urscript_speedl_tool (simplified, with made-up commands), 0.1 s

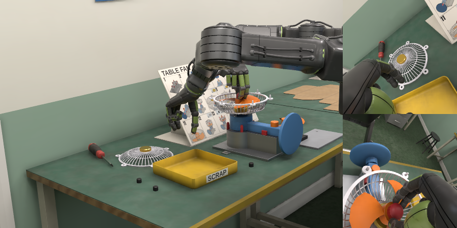R 218 365 1643, 0 100 1, 21 1 -98, 24, tips 15 26 124, 24 66 126, 7 65 126, -10 40 66, -21 39 59. L 21 422 1455, 0 100 1, 73 0 -68, 54, tips 15 -12 124, 24 -81 125, 6 -81 125, -10 -41 66, -21 -39 59. Base. Camera 557, -1 25 97, 100 5 0

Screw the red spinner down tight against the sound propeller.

right: speedl(in_tool([0.004, -0.001, 0.000, -0.02, -0.03, 1.13]), a=5)
right: rq_move(234)
right: set_thumb([0.000, 0.000, 0.000])
right: set_index([0.000, 0.000, 0.000])
right: set_middle([0.000, 0.000, 0.000])
right: set_ring([0.000, 0.000, 0.000])
right: set_little([0.000, 0.000, 0.000])
left: speedl(in_tool([0.000, 0.000, 0.000, 0.00, 0.00, 0.00]), a=5)
left: rq_move(111)
left: set_thumb([0.000, 0.000, 0.000])
left: set_index([0.000, 0.000, 0.000])
left: set_middle([0.000, 0.000, 0.000])
left: set_ring([0.000, 0.000, 0.000])
left: set_little([0.000, 0.000, 0.000])
set_base([0.000, 0.000, 0.00])
